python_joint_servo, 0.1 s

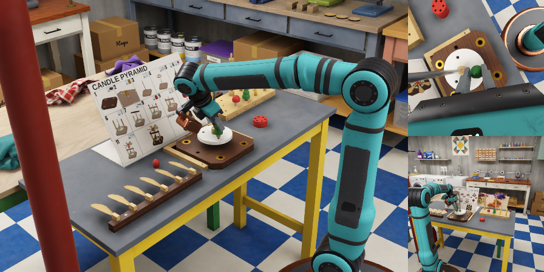R joints -13 -7 110 -25 90 -59, 545 17 115, -12 -45 -88, -97 26 -1, 24. Base. Camera -463 1129 904, 61 -63 -48, -73 -68 -3
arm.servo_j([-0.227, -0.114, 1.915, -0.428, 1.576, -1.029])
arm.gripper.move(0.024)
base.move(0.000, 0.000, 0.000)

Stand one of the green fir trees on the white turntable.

arm.servo_j([-0.228, -0.113, 1.925, -0.429, 1.565, -1.024])
arm.gripper.move(0.000)
